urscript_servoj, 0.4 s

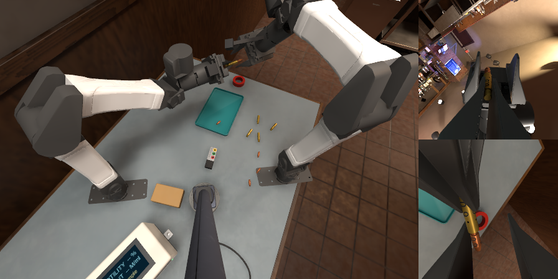R joints 11 -2 92 56 78 80, 413 -150 232, 49 31 -81, 75 33 58, 44. L joints 50 7 120 -36 73 -44, 384 -120 235, 38 -92 -1, 66 27 70, 9. Camera -96 -6 626, 47 -5 -88, -10 -99 0
servoj([0.1973, -0.0430, 1.6141, 0.9816, 1.3603, 1.3891]) # right
rq_move(107) # right
servoj([0.8727, 0.1234, 2.0862, -0.6287, 1.2660, -0.7762]) # left
rq_move(226) # left

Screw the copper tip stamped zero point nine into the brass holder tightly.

servoj([0.1696, -0.2394, 1.9472, 0.6017, 1.3041, 1.4167]) # right
servoj([0.7682, 0.1376, 1.9980, -0.5531, 1.1484, 0.0897]) # left
rq_move(255) # left
